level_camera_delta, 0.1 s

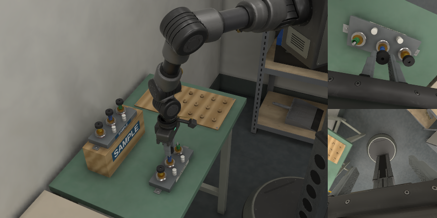R 556 646 1511, 0 100 0, 93 0 37, 110. L -33 1028 1005, 0 100 1, -36 1 -93, 26. Base. Camera 1125, -3 64 77, 100 5 0

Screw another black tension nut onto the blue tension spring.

R500500501 L500501498500500500490 B500500500
